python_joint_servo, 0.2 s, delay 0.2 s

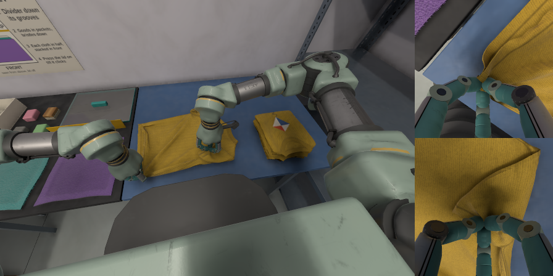R joints 88 28 -103 118 -127 94 90, 405 -86 38, 1 0 -100, -89 45 0, 2, tips 0 -9 144, 8 5 144, -7 4 144. L joints 82 46 -99 137 -138 101 44, 343 181 37, 4 -1 -100, 96 -29 4, 2, tips 0 6 147, 8 -7 147, -8 -6 147. Torso joints 327. Base. Head -12 54. Camera 97 -14 551, 57 -12 -82, -20 -98 0
right.servo_j([1.538, 0.484, -1.791, 2.066, -2.214, 1.643, 1.577])
right.gripper.move(0.002)
right.move_thumb(0.000, -0.009, 0.144)
right.move_index(0.008, 0.005, 0.144)
right.move_middle(-0.007, 0.004, 0.144)
left.servo_j([1.433, 0.806, -1.720, 2.397, -2.408, 1.766, 0.771])
left.gripper.move(0.002)
left.move_thumb(0.000, 0.006, 0.147)
left.move_index(0.008, -0.007, 0.147)
left.move_middle(-0.008, -0.006, 0.147)
torso.move(0.327)
base.move(0.000, 0.000, 0.000)
head.move(-0.202, 0.950)

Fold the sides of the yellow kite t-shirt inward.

right.servo_j([1.552, 0.487, -1.783, 2.065, -2.199, 1.651, 1.566])
right.gripper.move(0.018)
right.move_thumb(0.000, 0.011, 0.131)
right.move_index(-0.018, -0.010, 0.122)
right.move_middle(0.017, -0.010, 0.123)
left.servo_j([1.451, 0.807, -1.705, 2.388, -2.380, 1.774, 0.761])
left.gripper.move(0.035)
left.move_thumb(0.000, -0.022, 0.127)
left.move_index(-0.023, 0.013, 0.119)
left.move_middle(0.024, 0.014, 0.118)
head.move(-0.204, 0.950)
